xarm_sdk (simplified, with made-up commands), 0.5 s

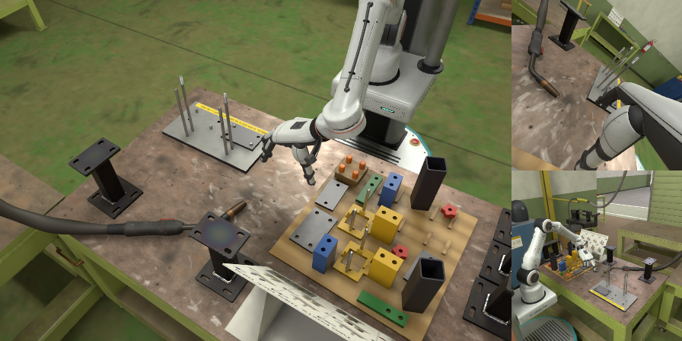R 603 -30 95, -2 -3 -100, -7 -100 3, 136, tips 21 -13 176, 34 146 178, 9 146 178, -14 57 94, -31 55 84. Base. Camera 1273 365 981, -52 -40 -76, -56 83 -5
arm.set_servo_cartesian([602.8, -30.1, 95.0, 178.1, 1.0, -4.0])
arm.set_gripper_position(850)
arm.move_thumb(21.4, -12.6, 176.2)
arm.move_index(33.9, 146.0, 177.9)
arm.move_middle(9.1, 145.6, 178.2)
arm.move_ring(-13.8, 56.8, 94.1)
arm.move_little(-30.7, 55.0, 84.3)
base.move(0.0, 0.0, 0.0)

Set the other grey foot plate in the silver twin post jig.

arm.set_servo_cartesian([671.9, 71.3, 87.0, 178.6, 0.8, -4.0])
arm.move_thumb(21.6, -12.7, 176.3)
arm.move_index(33.9, 146.2, 178.1)
arm.move_middle(9.2, 145.8, 178.1)
arm.move_ring(-14.7, 57.0, 93.8)
arm.move_little(-30.4, 54.9, 84.3)
base.move(0.0, -0.1, 0.0)
